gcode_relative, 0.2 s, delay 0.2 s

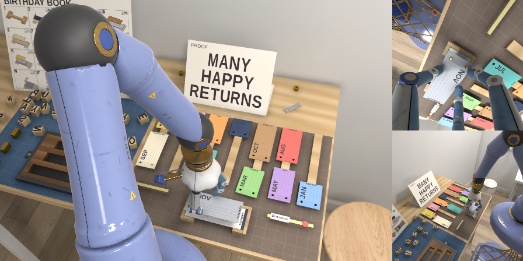R 371 4 62, 1 -1 -100, 100 2 1, 48, tips 0 -39 147, 22 17 149, -23 16 149. Base. Camera -57 -171 896, 58 24 -78, 30 -95 -7

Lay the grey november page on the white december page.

G91 G1 X-0.1 Y0.4 Z-9.7 A0.0 B0.0 C0.0 S30.5
M100 (thumb) 0.0 -14.4 4.6
M100 (index) 2.4 2.6 1.0
